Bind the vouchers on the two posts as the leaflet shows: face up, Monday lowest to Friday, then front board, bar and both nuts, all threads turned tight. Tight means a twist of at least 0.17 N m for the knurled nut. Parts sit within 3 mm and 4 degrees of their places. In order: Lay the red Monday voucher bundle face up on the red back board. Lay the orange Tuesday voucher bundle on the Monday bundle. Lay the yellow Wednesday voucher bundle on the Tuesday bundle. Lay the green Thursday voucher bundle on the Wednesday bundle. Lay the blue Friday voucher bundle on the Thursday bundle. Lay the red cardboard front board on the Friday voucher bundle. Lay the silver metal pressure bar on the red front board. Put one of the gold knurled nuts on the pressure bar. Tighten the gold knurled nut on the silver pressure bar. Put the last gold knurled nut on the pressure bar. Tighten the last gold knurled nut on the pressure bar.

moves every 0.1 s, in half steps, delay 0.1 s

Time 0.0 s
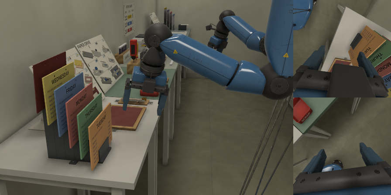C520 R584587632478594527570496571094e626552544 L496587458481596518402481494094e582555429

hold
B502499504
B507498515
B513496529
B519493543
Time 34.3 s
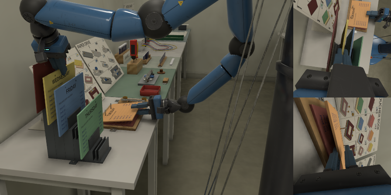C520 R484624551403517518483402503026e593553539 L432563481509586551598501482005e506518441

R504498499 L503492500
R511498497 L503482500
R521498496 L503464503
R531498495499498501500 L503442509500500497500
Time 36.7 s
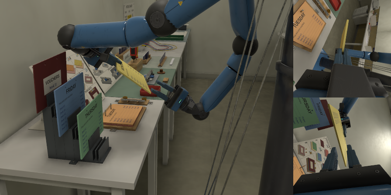C520 R507589528417447485552415510029e597552542 L475567525560550563559419507005e512520459

R490494498 L517516506499498490500
R497498500 L507506502
hold
hold
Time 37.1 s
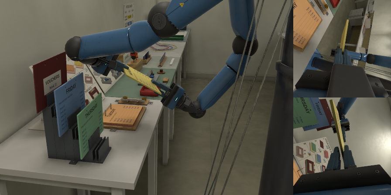C520 R504587528417447485552415510008e597552542 L480572527563545564551415510005e513520460

hold
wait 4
R501502499
hold
hold
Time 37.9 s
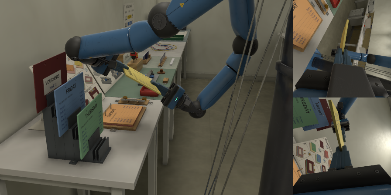C520 R504587528417447485552415510005e597552542 L480572527562545564552415510005e513520460

hold
L500498500500500500511
hold
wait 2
L501498499
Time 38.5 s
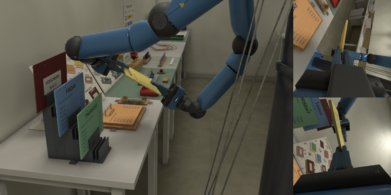C520 R504587527416447485552415510005e597552542 L480572527562545564552415510015e513520460

hold
L499498496
L492492489
R501500501 L482488479
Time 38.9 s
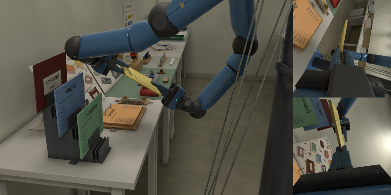C520 R504587528416447485552415510005e597552542 L480571526562545564552415510016e513521459

R504502501 L472484466500502506500
R506506503501500499500 L470486457500504514500
R506512506500502494500 L474494450500508523500
R503520514499506490500 L478502446500510528500
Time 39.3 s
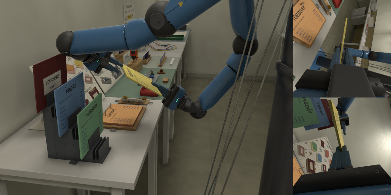C520 R505588528416448485551414509005e597552542 L474569518560550562558419509016e511520456

R494524520500508486500 L482508445501510533500
R487528524502510482500 L483512442501510535500
R483530525499512479500 L478512440501510535500
R483532525500514477500 L474512439501510535500
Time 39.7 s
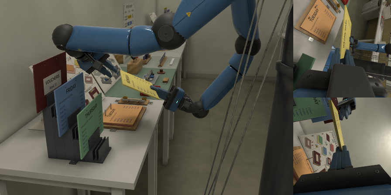C520 R503594533409459491540409506005e599551541 L469571506550564558577436503016e516527450

R484532527500514477500 L474514436499512537500
R483534528500512477500 L471514433499512537500
R483532528500512477500 L470512434499512534500
R483532528500514477500 L470512434499512534500
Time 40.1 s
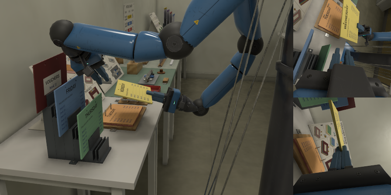C520 R499602539403476500524403503005e602551540 L463574491536576555591460496016e520532444

R484532527500514477500 L469512433501514535500
R484532527500512477500 L473512435499512534500
R484532527499512476500 L477510439497510534500
R485532525499512479500 L484512452498510530500
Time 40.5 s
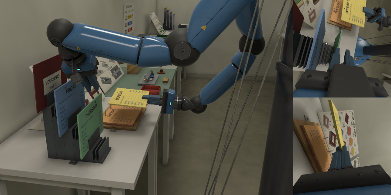C520 R495609545401493509507400501005e603550540 L457576477520583552598485487016e523536438

R488528522500512480500 L489516472500508523500
R491522520500510483500 L495518489500504514500
R494514514500506489500 L500518500
R497508508 L501514504499500501500
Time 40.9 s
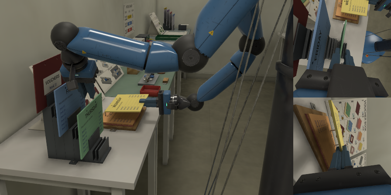C520 R492615549402508517492400501005e603550540 L455580471510586551598499482016e528539436

R497502503
hold
hold
hold
hold
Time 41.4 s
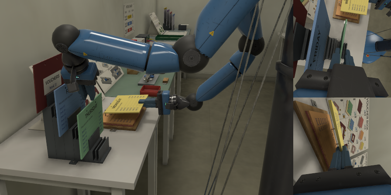C520 R492616550402509518491400501005e602551539 L455581472510586550598499482016e528539436

hold
R500498500
hold
R500498500500502500500
hold
R500498500500500500500
L501500501
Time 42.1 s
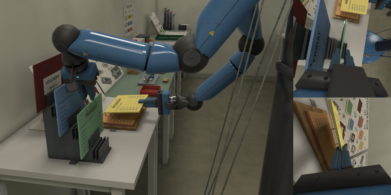C520 R492616550402509518491400501005e602551540 L455581472510586550598499482016e528539436

R496500501 L501504504
R490500501 L501510507
R482502504 L503518511501500501500
R474504505 L504526516
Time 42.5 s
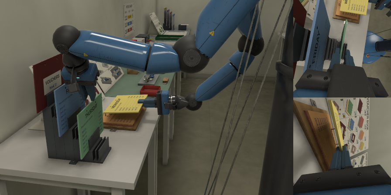C520 R491616550402509518491400501005e602551540 L455582473510586550598499482016e528539436

R476506504 L503530517
R480508503 L503530517
R487510501 L504522513
R496514501499500499500 L503512509500500500484
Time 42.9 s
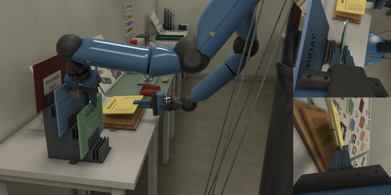C520 R486617551402509518491400501005e596552539 L455588476509586551598500482016e529540437

R499518501499500496500 L501504504
R500520500497500491500
R499516499499500490500
R499510499500500492500
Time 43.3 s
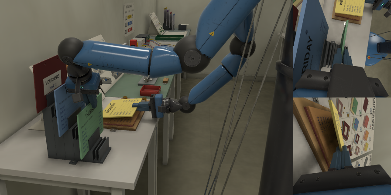C520 R485621551402513518487401503005e594553539 L455590478509586551598500482005e529540438

R500504500499500496500
hold
hold
R500498500500500500524
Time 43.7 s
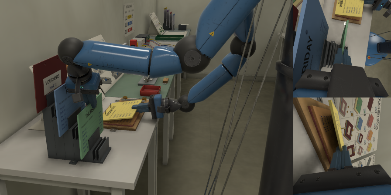C520 R485623551403517518483401503005e594553539 L455590478509586551598500482004e530540438

hold
hold
hold
hold
